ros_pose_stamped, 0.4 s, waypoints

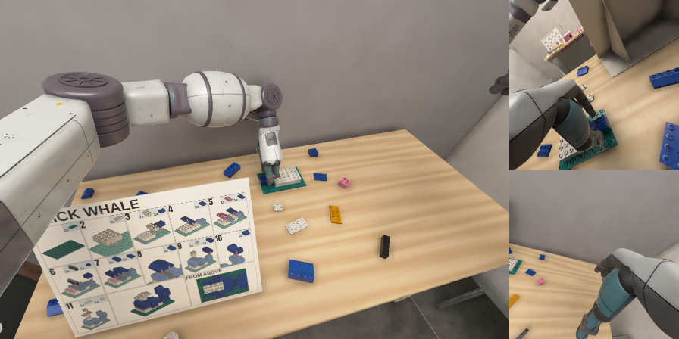R 655 -397 404, 0 0 -100, 100 0 0, 119, tips 21 -14 152, 30 130 154, 6 130 155. L 726 66 46, 0 0 -100, 90 44 0, 21, tips 21 -30 153, 22 -87 155, 9 -55 88. Base. Head 11 46. Camera 226 15 594, 68 13 -72, 19 -98 0
right_pose: {position: {x: 0.6553, y: -0.3969, z: 0.4041}, orientation: {x: 0.707, y: 0.707, z: 0.000, w: 0.000}}
right_gripper: {position: 0.1190}
right_thumb: {thumb_x: 0.0213, thumb_y: -0.0136, thumb_z: 0.1519}
right_index: {index_x: 0.0299, index_y: 0.1296, index_z: 0.1536}
right_middle: {middle_x: 0.0057, middle_y: 0.1302, middle_z: 0.1545}
left_pose: {position: {x: 0.7263, y: 0.0659, z: 0.0455}, orientation: {x: 0.529, y: 0.849, z: -0.002, w: 0.001}}
left_gripper: {position: 0.0205}
left_thumb: {thumb_x: 0.0212, thumb_y: -0.0300, thumb_z: 0.1528}
left_index: {index_x: 0.0224, index_y: -0.0868, index_z: 0.1548}
left_middle: {middle_x: 0.0089, middle_y: -0.0552, middle_z: 0.0879}
base: {forward: 0.0000, left: 0.0000, turn_left: 0.000}
head: {pan: 0.189, tilt: 0.807}

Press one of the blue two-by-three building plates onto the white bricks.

right_pose: {position: {x: 0.6551, y: -0.3970, z: 0.4042}, orientation: {x: 0.707, y: 0.707, z: 0.000, w: 0.000}}
left_pose: {position: {x: 0.7258, y: 0.0664, z: 0.0757}, orientation: {x: 0.529, y: 0.849, z: -0.002, w: 0.001}}
left_gripper: {position: 0.0214}
left_thumb: {thumb_x: 0.0212, thumb_y: -0.0294, thumb_z: 0.1528}
left_index: {index_x: 0.0224, index_y: -0.0867, index_z: 0.1547}
left_middle: {middle_x: 0.0089, middle_y: -0.0553, middle_z: 0.0906}
base: {forward: 0.0000, left: -0.0001, turn_left: 0.000}
head: {pan: 0.186, tilt: 0.808}
